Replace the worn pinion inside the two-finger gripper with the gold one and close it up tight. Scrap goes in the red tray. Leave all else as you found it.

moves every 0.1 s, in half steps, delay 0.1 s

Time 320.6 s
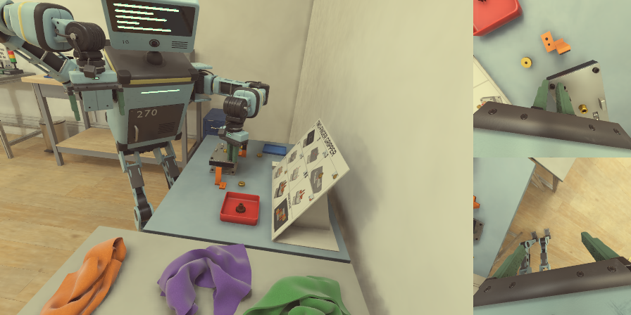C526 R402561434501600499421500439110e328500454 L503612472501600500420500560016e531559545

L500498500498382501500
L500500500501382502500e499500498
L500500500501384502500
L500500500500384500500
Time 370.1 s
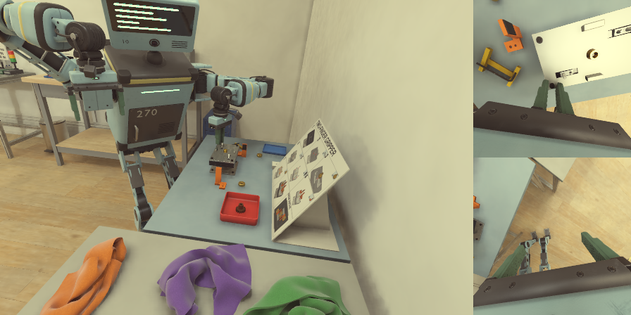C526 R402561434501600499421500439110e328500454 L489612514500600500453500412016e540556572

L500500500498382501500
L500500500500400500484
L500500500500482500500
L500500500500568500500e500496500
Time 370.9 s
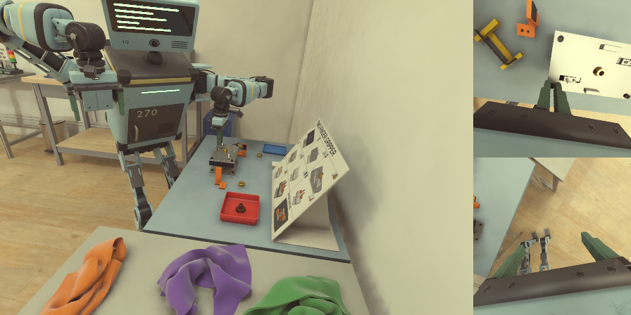C526 R402561434500600499421500439110e328500454 L489612514500600500469500405008e540556572

L500500500500618500500
L500500500500616500500e500498500
L500500500500618500500
L500500500500618500500
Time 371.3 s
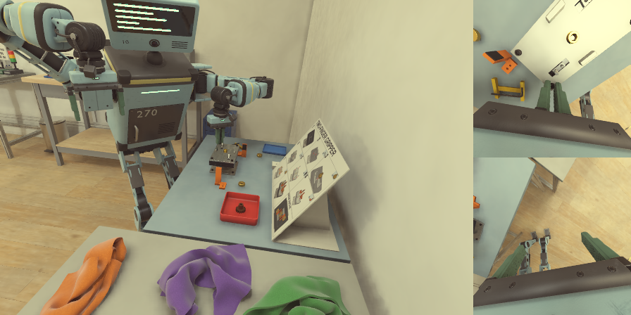C526 R402561434501600499421500439110e328500454 L489612514500600500411500454008e540556572

L500500500500616500500
L500500500500616500500e500496500
L500500500500618500500
L500500500500618500500
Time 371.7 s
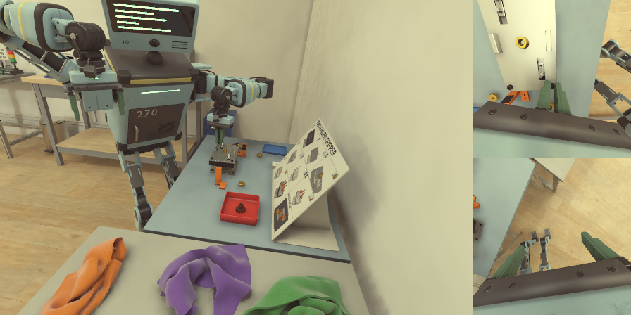C526 R402561434501600499421500439110e328500454 L489612514500600500413500549008e540556572

L500500500500618500500e500498500
L500500500500618500500
L502500499500618500500
L502500499500618500500e500498500
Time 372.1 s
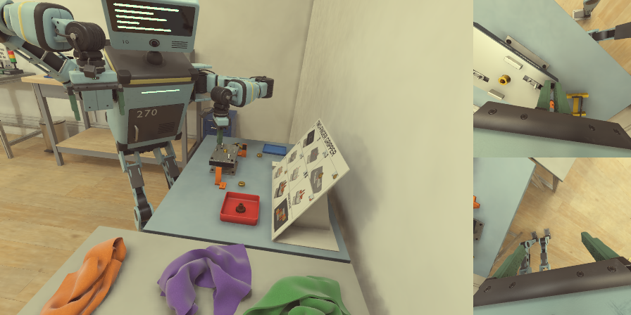C526 R402561434501600499421500439110e328500454 L488612514500600500483500599008e540556572

L502500499499616498500
L502500499499618498500
L502500499500618500500
L502500499500618500500e500496500
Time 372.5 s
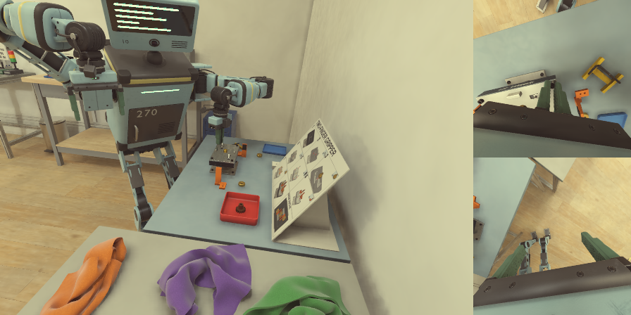C526 R402561434501600499421500439110e328500454 L488612514500600500557500582008e540556572

L500500500500618500500
L498500501500618500500
L500500500500618500500e501498502
L500500500500612500512
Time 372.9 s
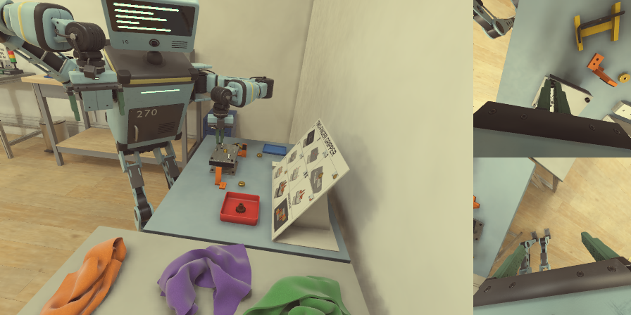C526 R402561434501600499421500439110e328500454 L489612514500600500600500498008e540556572

L500500500500570500500
L501500502500526500500
hold
hold
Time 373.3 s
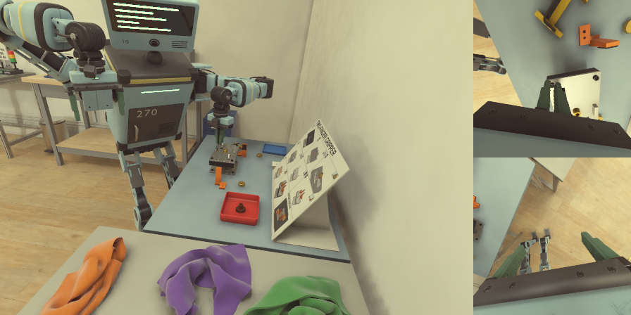C526 R402561434501600499421500439110e328500454 L488612514500600500585500447008e540556572

L500500500
hold
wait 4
L500502500
hold
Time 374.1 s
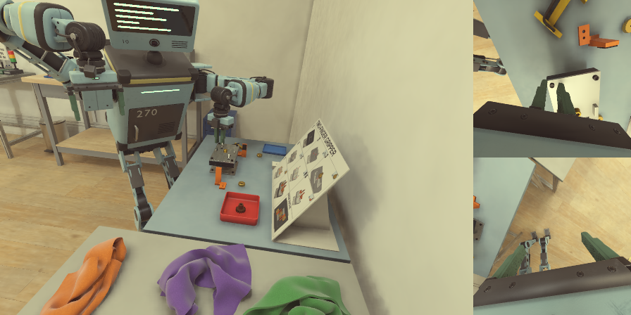C526 R402561434501600499421500439110e328500454 L489612514500600500585500447020e540556572

hold
hold
L502472499500484500500
L507446499500462500500
